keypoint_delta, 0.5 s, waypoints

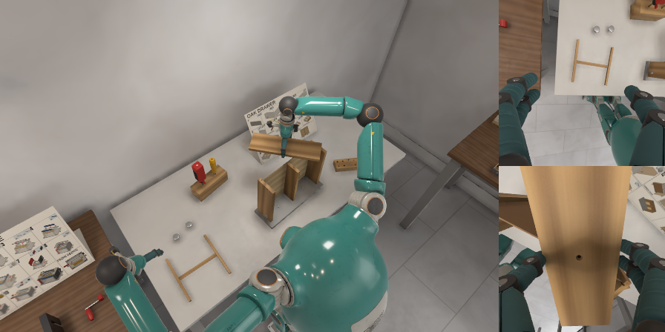R 141 1070 912, 3 100 1, 23 -2 97, 88, tips 0 -54 146, 12 52 147, -12 52 147. L -351 1001 349, 1 93 36, 73 -25 63, 112, tips 0 65 146, 12 -64 147, -12 -64 147. Base. Camera 1403, -1 80 60, 100 2 0

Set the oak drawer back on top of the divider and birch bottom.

R520506458560500522445501487t500535495i500471497m500473497 L500500500504499502497501497t500501500i500500500m500500500
